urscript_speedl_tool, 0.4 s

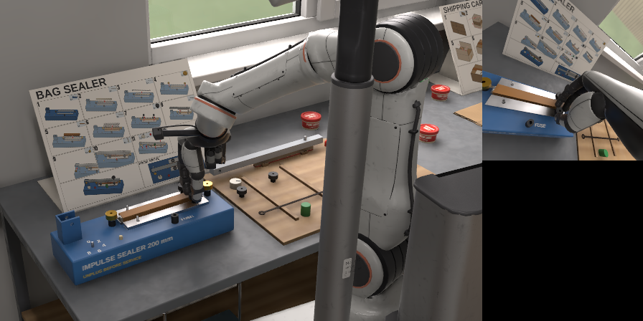R -96 783 1345, 0 100 -1, -25 1 97, 12, tips 20 50 176, 34 83 178, 9 84 177, -15 60 80, -31 59 73. Base. Camera 887, 0 47 88, 100 -1 0

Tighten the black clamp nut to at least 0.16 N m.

speedl(in_tool([0.002, 0.002, -0.003, 0.01, 0.01, 1.56]), a=5)
rq_move(255)
set_thumb([0.006, 0.000, -0.001])
set_index([0.000, -0.003, 0.000])
set_middle([0.000, 0.000, 0.000])
set_ring([0.000, 0.000, 0.000])
set_little([0.000, 0.000, 0.000])
set_base([0.000, 0.000, 0.000])
